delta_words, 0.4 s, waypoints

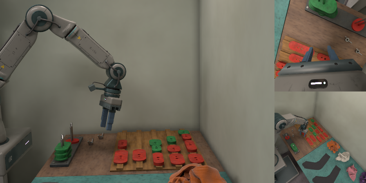R -138 361 1404, -21 97 -10, -46 -1 89, 49. Base. Camera 478, -1 16 99, 100 3 0

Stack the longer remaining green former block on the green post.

R right 84 down 16 away 30 cw 47 tipleft 3 B500500500
